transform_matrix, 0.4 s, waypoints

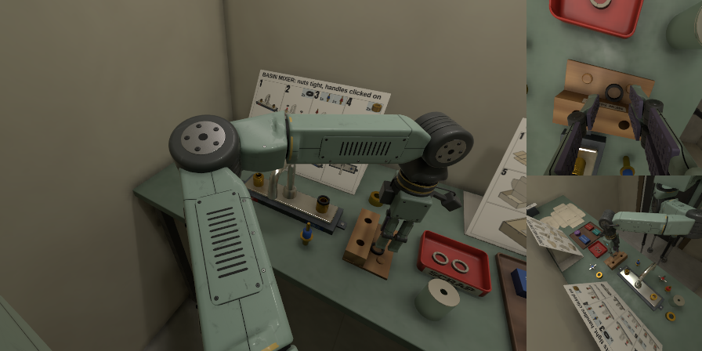R 666 -16 71, 0 0 -100, -97 -24 0, 40. Base. Head 31 40. Camera 229 44 524, 66 40 -64, 52 -86 0
matrix: 0.238 -0.971 0.002 0.666 -0.971 -0.238 0.005 -0.016 -0.004 -0.003 -1.000 0.071; gripper: 0.040
base: 0.000 0.000 0.000
head: 0.544 0.691

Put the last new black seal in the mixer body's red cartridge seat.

matrix: 0.233 -0.972 -0.006 0.665 -0.972 -0.233 0.004 -0.013 -0.005 0.005 -1.000 0.032
